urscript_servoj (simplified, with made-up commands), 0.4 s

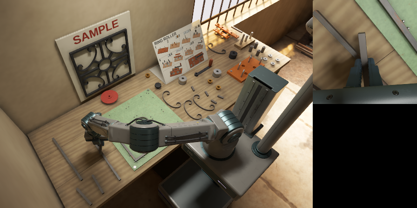R joints 15 66 -50 85 55 55 48, 469 -424 69, -2 -3 -100, -79 61 0, 11. Torso joints 582. Base. Camera 612 193 1134, -40 -47 -79, -76 65 0
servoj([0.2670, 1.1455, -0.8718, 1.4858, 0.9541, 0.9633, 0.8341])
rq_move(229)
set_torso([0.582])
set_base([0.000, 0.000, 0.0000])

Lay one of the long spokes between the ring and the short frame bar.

servoj([0.2392, 1.1218, -0.9768, 1.7439, 1.0582, 0.9286, 1.1245])
rq_move(255)
set_base([0.000, 0.000, -0.0002])
